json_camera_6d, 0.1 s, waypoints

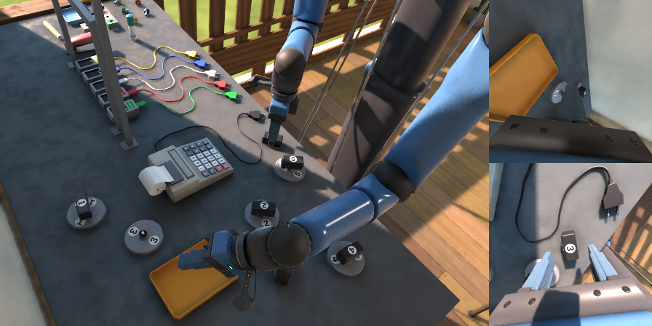R 91 -103 1048, -9 62 78, 26 -74 62, 62. L -117 197 716, -87 24 42, -48 -59 -65, 0. Base. Camera 1678, 9 -62 -78
{"right": {"position": [0.091, -0.103, 1.048], "rotation": [-0.961, -0.259, 0.093, 0.259, -0.739, 0.622], "gripper": 0.062}, "left": {"position": [-0.117, 0.197, 0.716], "rotation": [-0.090, 0.771, -0.630, -0.481, -0.587, -0.651], "gripper": 0.000}, "base": [0.000, 0.000, 0.000]}

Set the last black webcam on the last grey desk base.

{"right": {"position": [0.089, -0.095, 1.058], "rotation": [-0.962, -0.258, 0.093, 0.259, -0.739, 0.622], "gripper": 0.052}, "left": {"position": [-0.118, 0.196, 0.716], "rotation": [-0.091, 0.767, -0.635, -0.482, -0.592, -0.646], "gripper": 0.001}, "base": [0.000, 0.000, -0.001]}
